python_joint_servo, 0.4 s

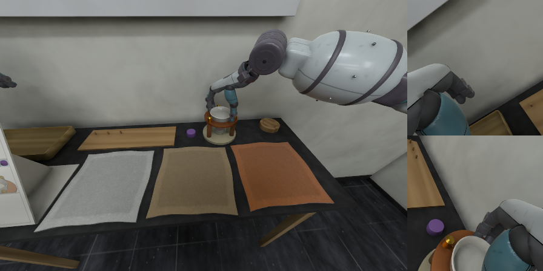R joints 126 54 -81 115 79 -64 25, 724 -118 117, 0 0 -100, 77 64 0, 87, tips 21 4 153, 30 111 154, 6 111 155. L joints 79 69 0 105 71 -101 15, 659 557 259, 0 0 -100, -100 0 0, 119, tips 21 13 152, 30 -130 154, 6 -130 154. Torso joints 279. Base. Head -5 42. Camera 261 -7 415, 74 -6 -67, -9 -100 0
right.servo_j([2.207, 0.936, -1.412, 2.012, 1.383, -1.124, 0.430])
right.gripper.move(0.087)
right.move_thumb(0.021, 0.004, 0.153)
right.move_index(0.030, 0.111, 0.154)
right.move_middle(0.006, 0.111, 0.155)
left.servo_j([1.384, 1.196, -0.004, 1.841, 1.235, -1.769, 0.258])
left.gripper.move(0.119)
left.move_thumb(0.021, 0.013, 0.152)
left.move_index(0.030, -0.130, 0.154)
left.move_middle(0.006, -0.130, 0.154)
torso.move(0.279)
base.move(0.000, 0.000, 0.000)
head.move(-0.087, 0.733)

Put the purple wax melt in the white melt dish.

right.servo_j([2.208, 0.935, -1.412, 2.012, 1.383, -1.125, 0.430])
right.gripper.move(0.100)
right.move_thumb(0.021, -0.002, 0.153)
right.move_index(0.030, 0.118, 0.154)
right.move_middle(0.006, 0.118, 0.155)
